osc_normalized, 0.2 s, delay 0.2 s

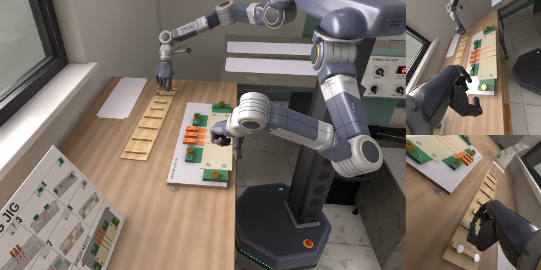R 525 -354 860, 0 0 -100, 26 97 0, 4, tips 18 33 107, 18 59 108, 6 44 65, -9 41 58, -21 40 53. L 390 298 996, 0 0 -100, -25 97 0, 25, tips 16 -19 107, 16 -74 108, 6 -44 74, -10 -40 66, -21 -39 59. Base. Camera 589 978 1578, -14 -79 -60, -99 17 1

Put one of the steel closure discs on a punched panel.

[0.001, 0.001, 0.083, 0.000, 0.000, 0.000, 1.00, 0.000, 0.000, 0.000, 0.000, 0.000, 0.000, 0.000, 0.000, 0.000, 0.000, 0.000, 0.000, 0.000, 0.000, 0.000, 0.000, 0.000, 0.000, 0.000, 0.000, 0.000, 0.48, 0.000, 0.000, 0.000, 0.000, 0.000, 0.000, 0.000, 0.000, 0.000, 0.000, 0.000, 0.000, 0.000, 0.000, 0.000, 0.000, 0.000, 0.000]
